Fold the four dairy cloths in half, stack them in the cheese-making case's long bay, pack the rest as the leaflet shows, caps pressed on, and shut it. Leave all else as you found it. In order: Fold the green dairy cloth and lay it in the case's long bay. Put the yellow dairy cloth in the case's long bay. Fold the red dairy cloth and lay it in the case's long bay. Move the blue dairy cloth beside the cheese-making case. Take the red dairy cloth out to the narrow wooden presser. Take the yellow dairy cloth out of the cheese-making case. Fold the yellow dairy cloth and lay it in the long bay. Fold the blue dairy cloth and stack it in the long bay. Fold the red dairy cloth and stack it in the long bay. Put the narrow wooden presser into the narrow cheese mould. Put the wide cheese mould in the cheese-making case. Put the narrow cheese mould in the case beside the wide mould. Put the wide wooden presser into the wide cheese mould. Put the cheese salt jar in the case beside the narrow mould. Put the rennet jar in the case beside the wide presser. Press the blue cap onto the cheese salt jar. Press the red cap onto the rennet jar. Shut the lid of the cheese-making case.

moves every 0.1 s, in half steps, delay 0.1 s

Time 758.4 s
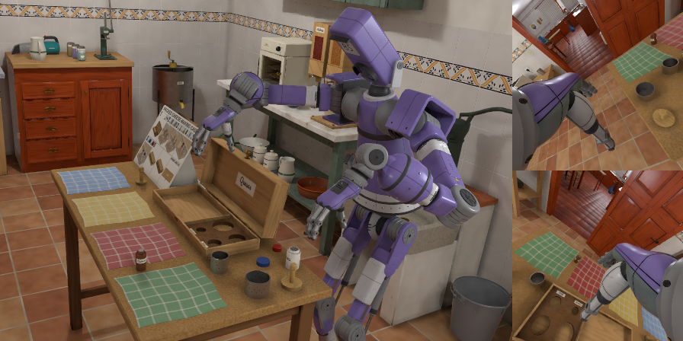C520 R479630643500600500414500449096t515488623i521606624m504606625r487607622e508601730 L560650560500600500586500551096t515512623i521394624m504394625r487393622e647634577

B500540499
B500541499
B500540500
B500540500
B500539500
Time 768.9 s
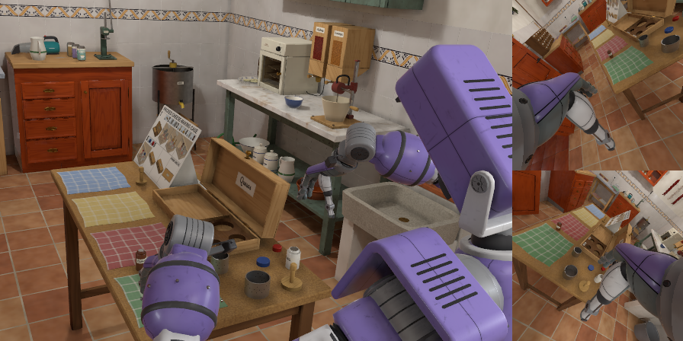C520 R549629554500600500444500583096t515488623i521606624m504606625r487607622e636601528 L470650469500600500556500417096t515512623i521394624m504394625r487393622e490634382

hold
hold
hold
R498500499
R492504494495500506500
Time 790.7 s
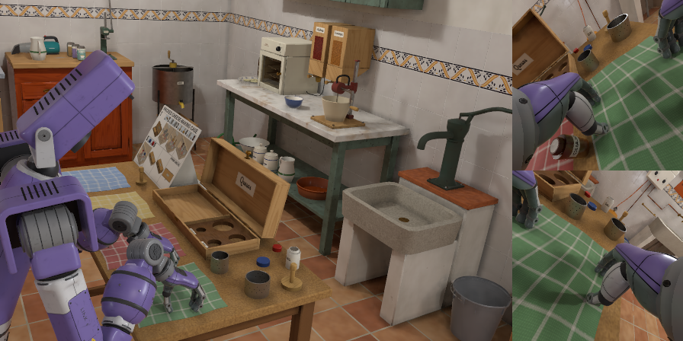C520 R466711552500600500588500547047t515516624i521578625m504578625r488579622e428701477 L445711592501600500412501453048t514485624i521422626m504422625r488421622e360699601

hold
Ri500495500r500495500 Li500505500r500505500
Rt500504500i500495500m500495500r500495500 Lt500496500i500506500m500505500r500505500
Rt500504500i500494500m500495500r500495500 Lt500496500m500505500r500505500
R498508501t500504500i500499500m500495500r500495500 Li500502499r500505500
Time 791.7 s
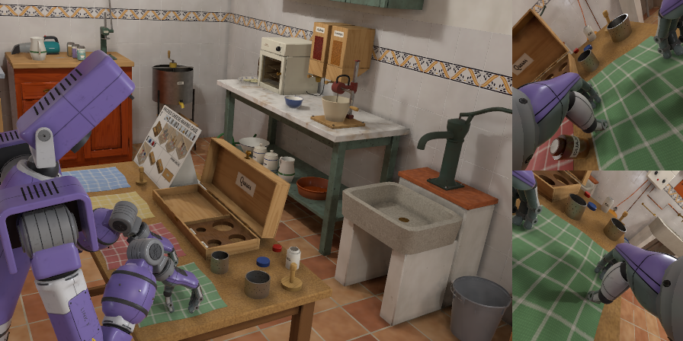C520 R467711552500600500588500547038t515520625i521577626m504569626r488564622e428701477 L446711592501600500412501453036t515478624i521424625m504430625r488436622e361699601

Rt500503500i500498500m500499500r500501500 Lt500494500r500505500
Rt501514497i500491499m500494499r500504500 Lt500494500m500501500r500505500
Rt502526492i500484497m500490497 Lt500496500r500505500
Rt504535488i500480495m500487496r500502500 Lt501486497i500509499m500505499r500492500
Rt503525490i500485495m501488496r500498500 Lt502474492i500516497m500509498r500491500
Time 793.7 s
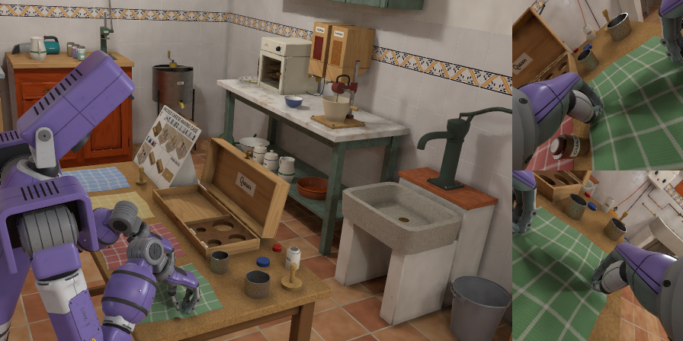C520 R466711552500600500588500547005t516538624i521558625m504559625r487556621e428701478 L445711592500600500412500453001t516455622i521439625m504438625r487433625e361699601

R500490500t499478500i500520501m500517501r500517500 L503492503t499547499i500455495m500461499r500468496
R500490500t500484500i500516502m500518500r500519500 L503490503t500526496m500474495
R498488499500502500500t500485501i500515502m500517500r500522500 L503488503499502498500i499493498m500492498
R496490499t500484501i500515501m500519500r500520500 L502488501501504498500i500501501m500501500
R496492499501504498500t500483500i500517500m500518500r500519500 L503490503501504498500
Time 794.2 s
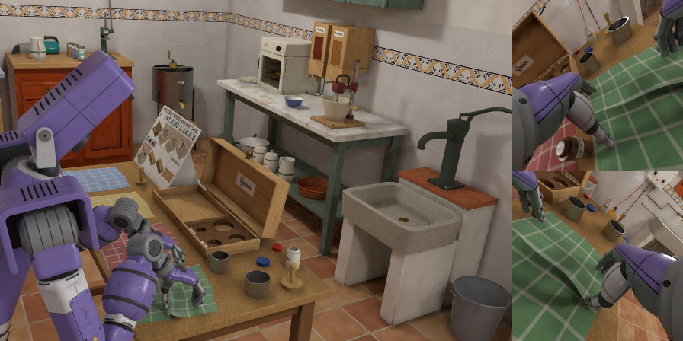C520 R466708552500600500589500546065t515507624i521587625m504586625r487587622e429701479 L446708592501600500411500454096t515511623i521392623m504389624r487394622e362699601

R498494501501504498500t500486499i500516499m500517500r500514500 L503492503502504499500
R499494498t500489499 L502494501
R499496498500502500500r500506500 L502496501500502500500
L502498499499502498500
R498500501
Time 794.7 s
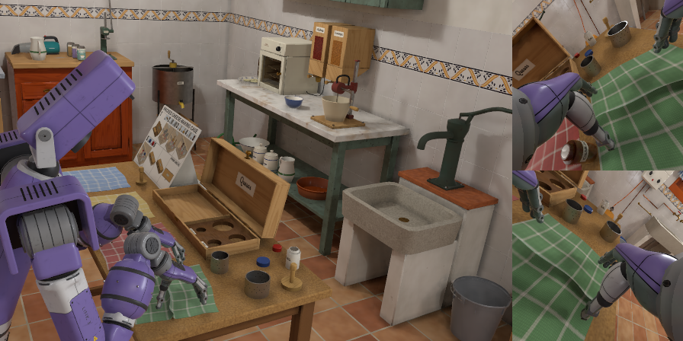C520 R466707552501600501590499544096t515488623i521606624m504606625r487605622e429701480 L447707593501600501410502456096t515512623i521396625m504393625r487394622e363698603

L500500500
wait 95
R498502501500502500500 L500502500500502500500
R498504501500504500500 L502504501500504500500
R494506500500508500500 L504506505501506502500
R491508498500510500500 L506508505501510502500
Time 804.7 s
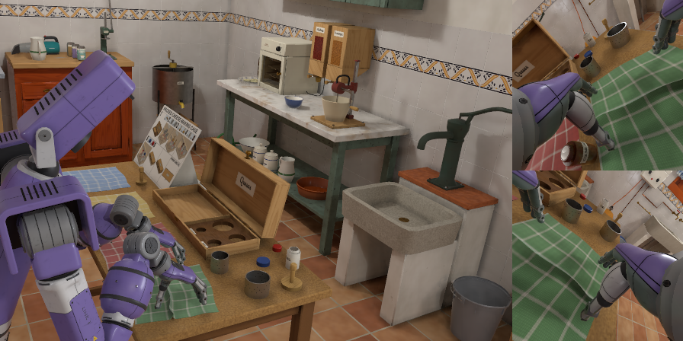C520 R465707552501600501590499543096t515488623i521606624m504606625r487607622e428701480 L447707593502600501409502458096t515512623i521396625m504393625r487394622e363698603

R491508498500510500500 L506508505500510500500
R492510500500510500500 L506508505500510500500
R494516500500508500500 L504514505500508500500
R496520499 L503520503
R498516501500502500500 L501518502500502500500
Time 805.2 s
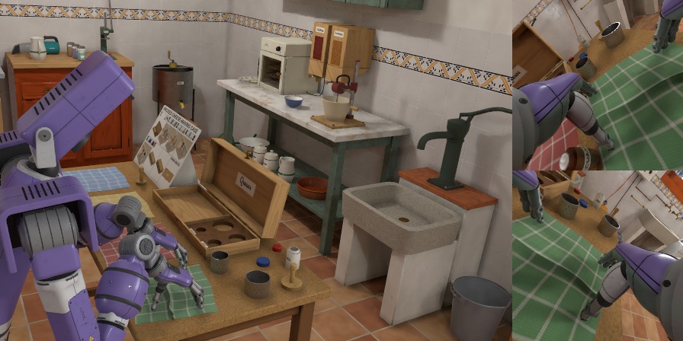C520 R463710552501600501594499535096t515488623i521606624m504606625r487607622e425702481 L448710594501600501406501466096t515512623i521396625m504393625r487394622e361697605

R500512500 L500512500
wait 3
Rm500501500
hold
Rt501500500
Lm500501500
Rm500501501
hold
L500506500
Rt501501500 Lt501499500
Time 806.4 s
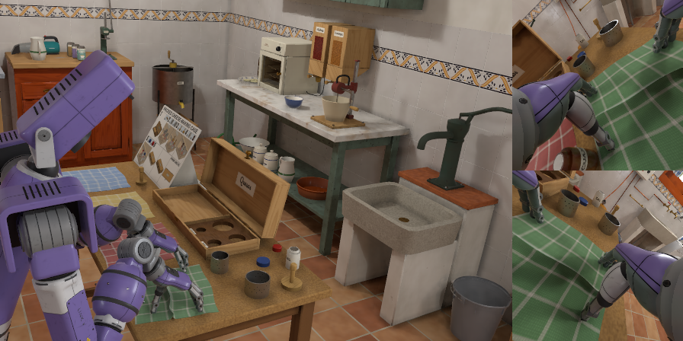C520 R463711552502600501594497534096t515488623i521606624m504606625r487607622e423702480 L448712594501600501406502466096t515512623i521396625m504393625r487394622e360697605

R500506500499500502500t501502500 Lm501501501
hold
Rt501504501 Lt501498501
Lt501497501
hold
Lt501497500
Lt501496500
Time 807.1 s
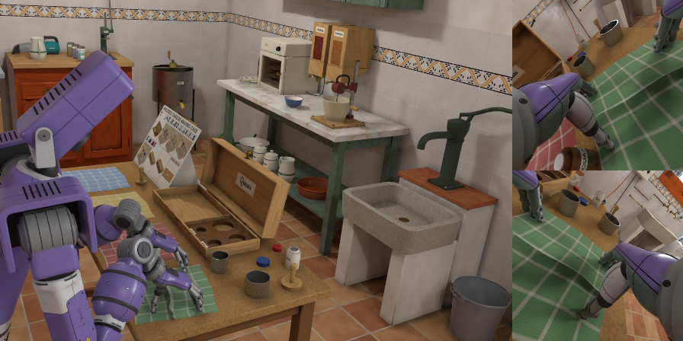C520 R463711552502600501594498534096t515489623i521606624m504607625r487607622e423702480 L448711594502600501406502466096t515512623i521396625m504393625r487394622e360697605

Lt501496501
Lt500496501
Lm500502500
hold
Lt500498500
Lm501502501
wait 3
Lm501503501
hold
hold
Rm499500500
hold
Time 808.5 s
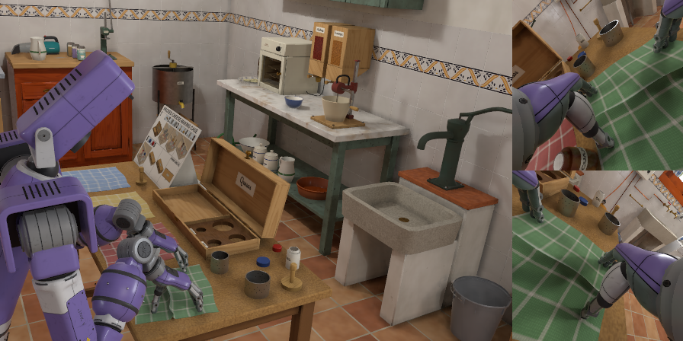C520 R463711552502600501594498534096t515490623i521606624m504607625r487607622e423702480 L448712594502600501406502466096t516510622i521396625m504393625r487394622e360697605

hold
Rm500499500
hold
Lm500503501
Rt500502500
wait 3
R502506499t500512503i500493501m500495500r500496500 Lt500487503i500504501m500505500r500503500
Rt500516502i500487501m500489500r500491500 Lt500483503i500509501m500510500r500509500
Rt500518502i500486501m500486501r500489500 Lt500481502i500511500m500512500r500511500
Rt500504501i500487500m500486501r500489499 Lt500496501m500512500r500511500
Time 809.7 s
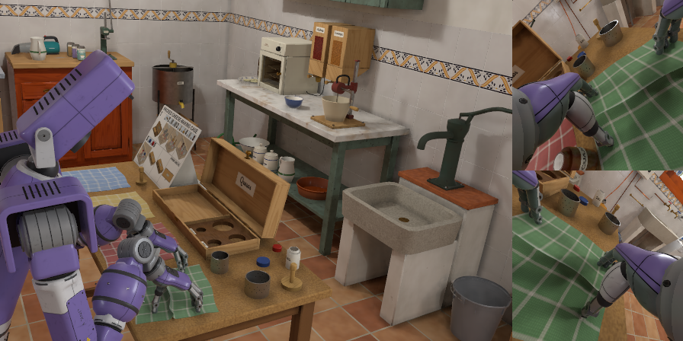C520 R463711552501600501594498534091t515493624i521596625m504602624r487600622e424702480 L448711594501600501406502466090t515506624i521403627m504398625r487400622e360697605

Ri500488500m500486501r500489500 Lm500512500r500511500
Ri500488500m500499501r500489500 Li500507499m500512500r500511500
Ri500488500m500501500r500488500 Li500511500m500513500r500511500
Ri500488500r500488500 Li500512500m500512500r500511500
Ri500488500r500488500 Li500512500m500512500r500512500
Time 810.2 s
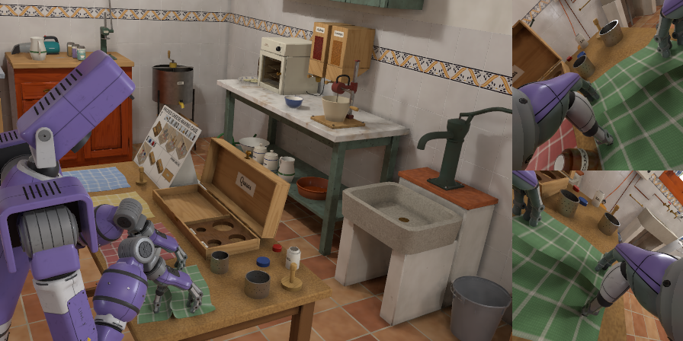C520 R463711552502600501594498534080t515494624i521581626m504597625r487582622e424702480 L449711594501600501406501466076t515505624i521416625m504411625r487417622e361697605

Rt500511501i500496499m500496500r500503500 Li500512500m500512500r500511500
Rt500525501i500489498m500492500 Lt500495501i500501500m500501500r500500499
Rt501538499i499482496m500488500r500507500 Lt500480501i500506499m500503499r500497500
Rt501539498i499483497m500488500r500501500 Lt501466499i500513497m500506498r500497500
Rt502537496i500488497m500488499r500497500 Lt502461497i500517496m500510498
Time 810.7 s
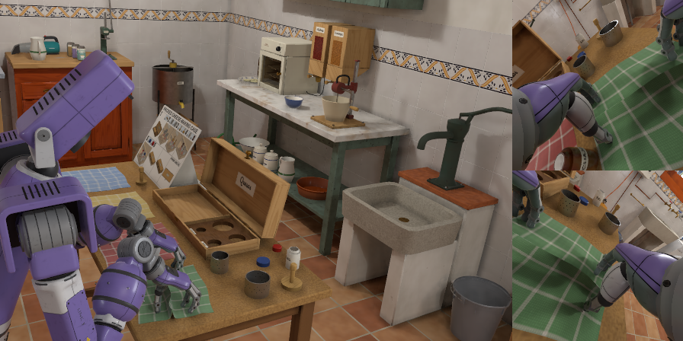C520 R462711551501600501594499534059t515504625i521566623m504591625r487583622e424702480 L448711594501600501406501466065t515501624i521425625m504417625r487424622e360697605

Rt502533494i500492498m500490499r500493500 Lt502463496i500514497m500509499r500502500
Rt503531492i500488498m500487499r500489500 Lt503466493i500511497m500510499r500507500
Rt503526492i500488498m500487499r500486500 Lt503471492i500513498m500513499r500512500
Rt502514495i500488498m500487499r500486500 Lt502480493i499512498m500513499r500514500
Rt501507498i500490498r500489500 Lt500494499r500512500
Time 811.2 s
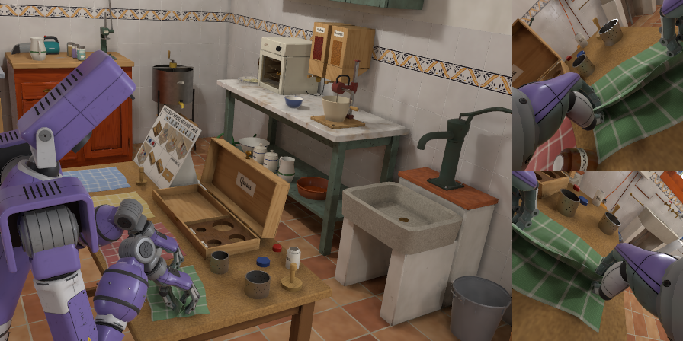C520 R463712552501600501594498534009t517539620i521553622m504574624r487569622e424702480 L449712594501600501406501466007t517461620i521446621m504434623r487433622e361697605

Rt500501500i499493499m500493500r500492500 Lt500499501i499506500m500506501r500510500
R500500500500500500500t500503500i499492499m500494500r500494500 L500500500t500498500i500507500m500504501r500507500
Rt500505499i499491498m500496500r500494500 Lt500496499i500509499m500505500r500506499
Rt501507498i499491498m500496500 Lt501493498i500510498m501506499r500506499
Rt501509497i499490497m500496500r500496499 Lt501491497i500510497r500505500
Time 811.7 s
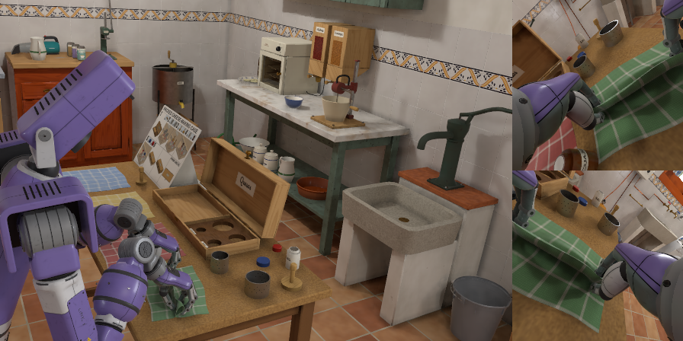C520 R463711552502600501594498533006t516536622i521550624m504564623r487557622e424702480 L449711594501600501406502466003t516464622i520449624m504444623r487447622e361697605

Ri499490497m500497500r500497499 Lt501490497i500510497m500504500r500504500
Rt501506499i500492498r500497500 Lt500493499i500508498r500503500
Rt500503500i500494499m500500501r500497500 Lt500496500i499506499m500502501r500503500
Rm500500501r500497500
Rt500502500r500497500 Lt499497499m500502500
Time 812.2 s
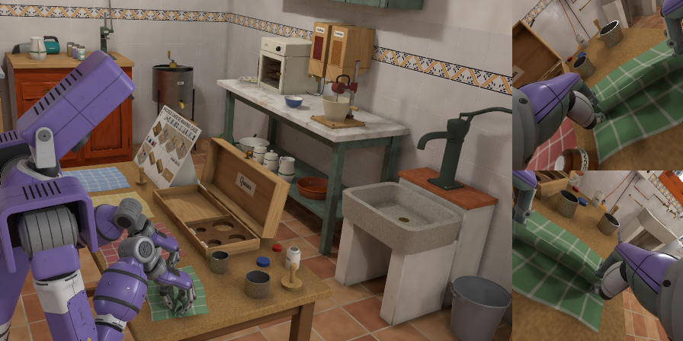C520 R463711552502600501594498533005t515534623i522548625m504561624r487552622e424702480 L449711594501600501406502466002t516466623i521451625m504447624r487452622e361697605

Rm500499501r500497500 Lt499498499m500502500
Rt500502500i499497499 Lt500499500i500503499
Rt501502500i499498499 Lt500499500
Rt501501500r500499500
Lt499500500i500502499
Rt501501500i500499500
Rt501499500i501501500m500501500r500502501 Lt499501501i500499500m500498501r500498500
R500502500t500488502i502517504m500513502r499517503 L500504500t499512502i501483504m499485503r499488502
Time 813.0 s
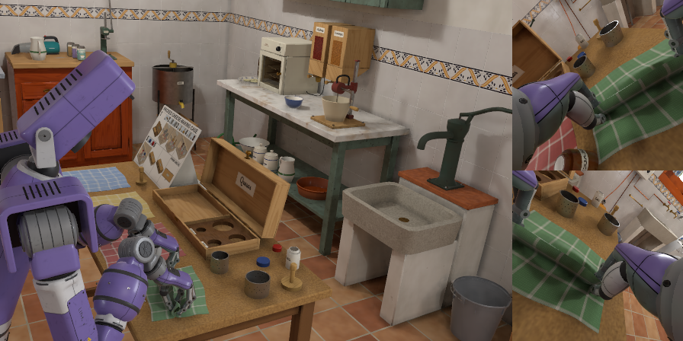C520 R463711552502600501594498533006t514532624i521547624m504560625r487548622e424702480 L449711594501600501406502466002t516468624i521453624m504449625r487453622e361697605

R500500500t500473501i501536504m500526501r499537502 L501502502t499527501i501466504m499465502r497463503
R502498501t500467501i501544502m500529501r500542499 L502498501t500533500i500455501m500463501r500458500
R504496501t501468499i499538498m500524499 L502498501t500532498m501469499r500470499
R507496502t501483498i498530494m500515498r502514498 L507498502t500516498i499472495m501478497r503487498
R507496502499500502500t500495499m500507499r501506499 L507496502t500505499i499486496m500485497r502491498
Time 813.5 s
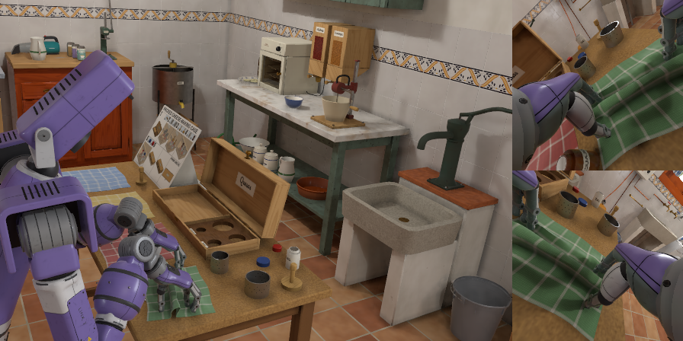C520 R464710552502600501594498534070t515501625i522583629m504590627r487590623e424702481 L449710594501600501406501466070t515498625i521414628m504413626r486412623e362697605

R505494503t500501500i500506497m500502500 L504492501499500502500t500499500i500495499m500494499
R503494503499500502500t500502500i501499500 L502492501t500498501i500500501m500502501r500495499
R502496501 L502496501498500501500
R502496499 L502498501i500502500m500503501
R500498500
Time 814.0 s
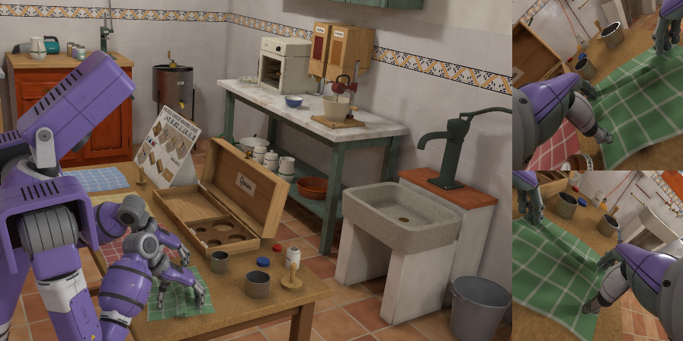C520 R465709552500600500594500533084t515497624i521597625m504596626r488596622e426702483 L450709595500600500406500466085t515503624i521403626m504402625r488403622e364697606

hold
hold
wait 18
R502500499t500505500i500495500m500496500r500496500 Lt500497500i500506500m500504500r500504500
R502500501t500511500i500490500m500491500r500491500 L502500501t500491500i500511500m500510500r500509500
R504500501501500502500t500513500i500488500m500489500r500489500 L505500503500502500500t500489500i500513500m500512500r500511500
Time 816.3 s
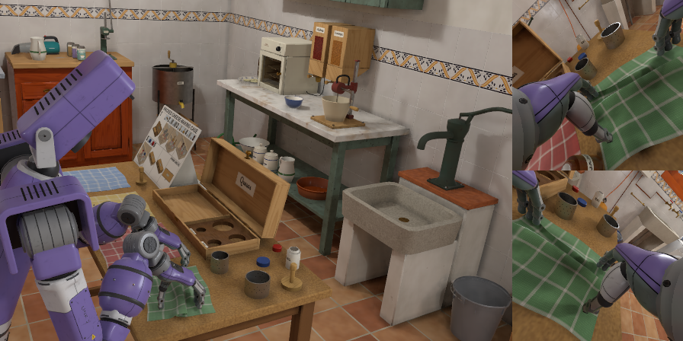C520 R465709552500600500594500534079t515500624i521593625m504594626r488594622e426702483 L451709595500600500406500466079t515501625i521408625m504406625r488405622e364697606

R505500503501502502500t500512500i500488500m500488500r500489500 L507500502t500490500i500512501m500512500r500511500
R505500503t500501500i500499500m500500499r500494500 L507500502501502502500t500490500i500506501m500510500r500511500
R505500503500502500500t500509500i500495500m500498499r500494500 L507498502501504502500t500492500i500504500m500505500r500505500
R505498503500502500500t500501500i500498500m500497500r500498500 L507498502t500498500m500504500r500504500
R505498503500504500500t500504500i500495500r500497500 L507498504500502500500t500498500
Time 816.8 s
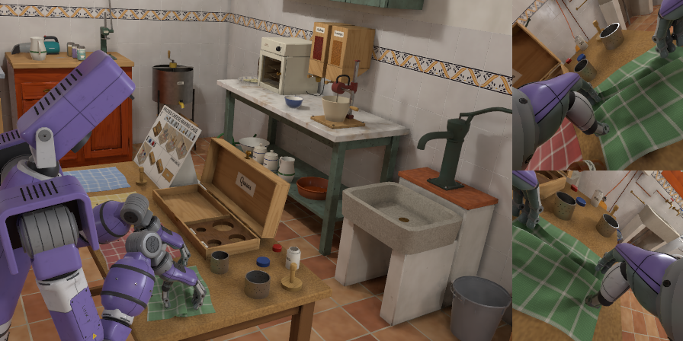C520 R466709553499600500595501532055t515513624i521582625m504584625r488581622e427702484 L452709596499600500405499469050t515486625i521421626m504421625r488420622e366696606

R505500503t500501500m500495500 L507500504t500496499i500504499m500503499
R505500503t500507500i500496500m500499500 L507500504500502500500t500499500i500501500m499500500
R505500503501502502500t501519497i500490499m500496499 L507500502t500499500
Rt500503500i500498500m500499500 L507498502500502500500t500501500m500499500
R502500501t499495500i500503500m500499500 Li500499500
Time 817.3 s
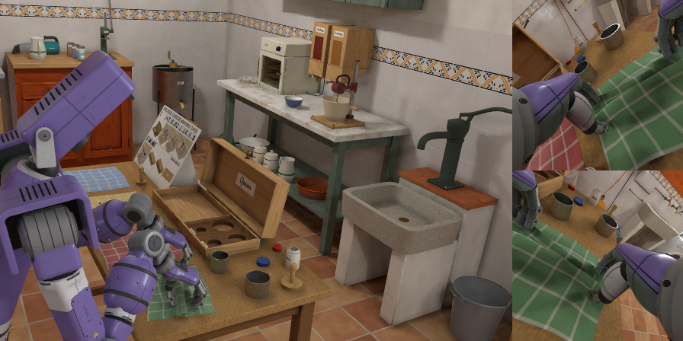C520 R468709554498600500595502530035t516525623i521573625m504578625r488579622e427702486 L454709596499600500405499470046t515484625i521423625m504422625r488422622e367696607

Rt499489501
Ri500503500 L500500500
hold
hold
R500502500 L500502500
R500504500 L500506500
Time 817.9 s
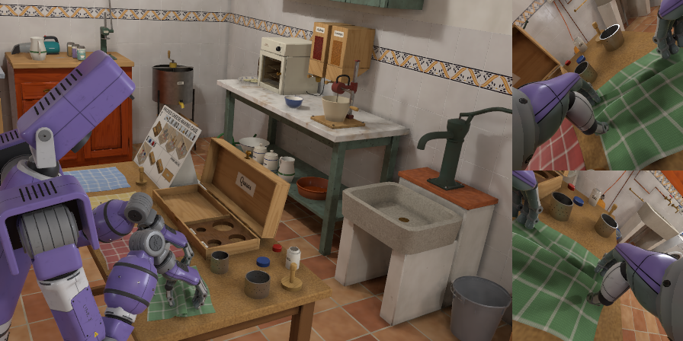C520 R468709554498600500595502530047t515516624i521578625m504578625r488579622e427702486 L455708597499600500404499470047t515484624i521422625m504422625r488422622e368696607

R500508500 L500510500
R500512500 L500512500
R500514500 L500514500
R500512500 L500512500
R500510500 L500510500
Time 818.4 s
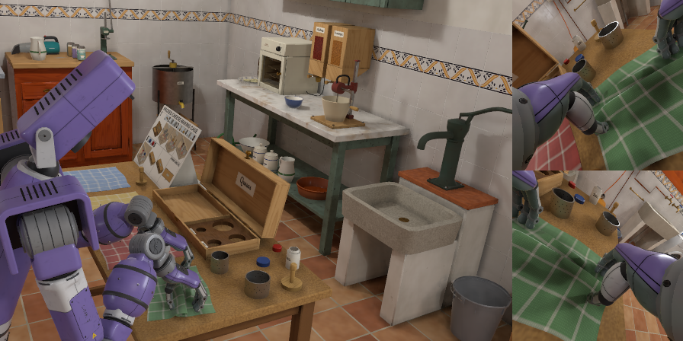C520 R468711554498600500595501530046t515516624i521577625m504578625r488579622e426702485 L455711597499600500404499470047t515484624i521422625m504423625r488422622e367696607

L500510500499502502500
Lm500499501
hold
Li501500501
Rm499501501
Rt500503500i500498500m500498501r500497500 Lt500497500i501502500m500501501r500503500
Rt500505500i500496500m500496500r500495500 Lt500495500i500505500m500504501r500505500
Rr500495500 Lr500505500
